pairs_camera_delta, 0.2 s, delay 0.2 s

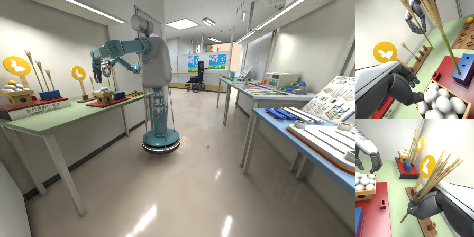R -715 -434 1314, 15 99 8, -90 17 -40, 0, tips 16 38 124, 21 50 125, 4 52 125. L -671 -317 1103, 2 93 37, 77 22 -60, 24, tips 15 -28 124, 21 -66 125, 4 -66 125. Base. Camera 1036, -1 -93 -37

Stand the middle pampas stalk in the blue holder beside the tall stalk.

R: position x=+78 y=+17 z=-58 rotation rx=+0.0 ry=+0.5 rz=+0.2 thumb thumb_x=+1 thumb_y=+7 thumb_z=-2 index index_x=+0 index_y=-4 index_z=-2 middle middle_x=+0 middle_y=-2 middle_z=-1 | L: position x=+0 y=+0 z=+0 grip=+1 thumb thumb_x=+0 thumb_y=+0 thumb_z=+0 index index_x=+0 index_y=+0 index_z=+0 middle middle_x=+0 middle_y=-1 middle_z=+0 | base forward=+0 left=+0 turn_left=+0.0
